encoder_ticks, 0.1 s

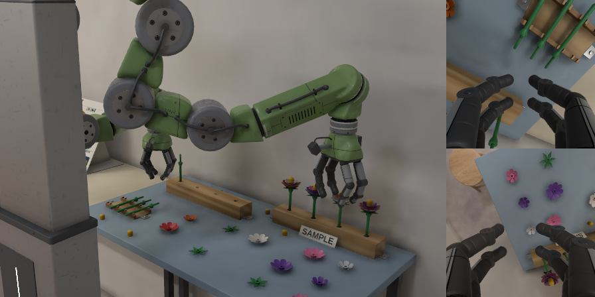R joints 44 -26 85 52 122 145 10, 360 -469 1014, 0 0 -100, 37 93 0, 43, tips 18 -30 147, 18 29 146, -18 29 146, -18 -29 146. L joints 1 -18 45 77 136 123 72, 459 214 882, 7 3 -100, -45 89 0, 19, tips 18 18 147, 18 -18 147, -18 -18 147, -18 18 147. Torso joints 806. Base. Camera -666 -940 1453, 75 59 -29, 62 -78 1
2551,1755,3019,2641,3438,3699,2157,43,18,-30,147,18,29,146,-18,29,146,-18,-29,146,2065,1841,2557,2921,3591,3449,2868,19,18,18,147,18,-18,147,-18,-18,147,-18,18,147,806,0,0,2048

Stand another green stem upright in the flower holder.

2551,1754,3019,2641,3438,3699,2157,43,18,-30,147,18,30,146,-18,30,146,-18,-30,146,2118,1863,2628,2789,3522,3613,2629,19,18,17,147,18,-17,147,-18,-18,147,-18,18,147,806,0,0,2048
